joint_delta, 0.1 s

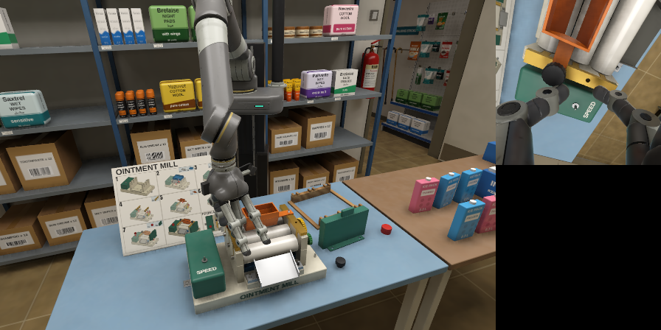R joints 4 52 12 92 -27 43 -40, 652 47 195, 0 0 -100, 71 70 0, 33, tips 0 -25 174, 30 125 156, 0 31 178, -30 125 157. Torso joints 968. Base. Camera 1247 193 664, -89 -13 -43, -13 99 -3

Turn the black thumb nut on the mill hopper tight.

R499479497549506469521508t500491502i500500500m500500500r500501500 B500500499
